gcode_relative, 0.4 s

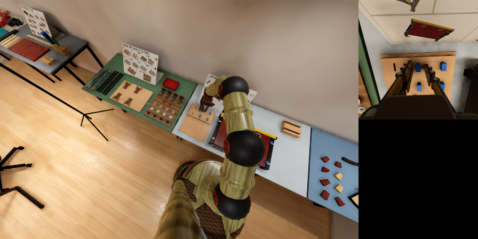R 621 260 47, 0 0 -100, 0 -100 0, 34. Base. Camera 34 223 1053, 36 18 -92, 44 -90 0

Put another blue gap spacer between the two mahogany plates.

G91 G1 X0.2 Y-0.2 Z-0.6 A-0.1 B0.1 C0.0 S0.0
